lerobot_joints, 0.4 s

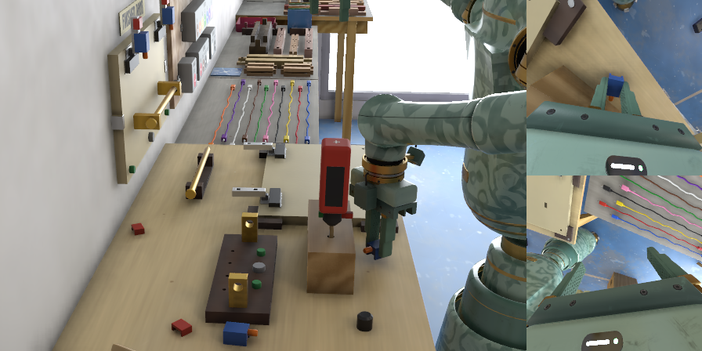R joints 124 65 -86 105 -130 146 -49, 438 -344 281, -1 1 -100, 57 -82 -1, 110. L joints 119 80 -125 132 -126 90 -119, 357 344 28, 0 0 -100, -57 82 0, 23. Torso joints 269. Base. Camera 473 1430 593, 6 -92 -38, -100 -7 0
{"right_j1.pos": 124.2, "right_j2.pos": 64.5, "right_j3.pos": -85.5, "right_j4.pos": 105.3, "right_j5.pos": -130.5, "right_j6.pos": 146.1, "right_j7.pos": -48.6, "right_grip.pos": 100, "left_j1.pos": 118.7, "left_j2.pos": 80.1, "left_j3.pos": -125.2, "left_j4.pos": 132.0, "left_j5.pos": -125.8, "left_j6.pos": 89.6, "left_j7.pos": -119.2, "left_grip.pos": 21, "t1.pos": 268.5, "forward.pos": 0.0, "left.pos": 0.0, "turn_left.pos": 0.0}

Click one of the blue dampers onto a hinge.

{"right_j1.pos": 124.2, "right_j2.pos": 64.6, "right_j3.pos": -85.5, "right_j4.pos": 105.2, "right_j5.pos": -130.5, "right_j6.pos": 146.1, "right_j7.pos": -48.6, "right_grip.pos": 100, "left_j1.pos": 126.1, "left_j2.pos": 81.1, "left_j3.pos": -118.5, "left_j4.pos": 137.1, "left_j5.pos": -121.7, "left_j6.pos": 102.5, "left_j7.pos": -120.5, "left_grip.pos": 15, "t1.pos": 268.6, "forward.pos": -0.1, "left.pos": -0.1, "turn_left.pos": 0.0}
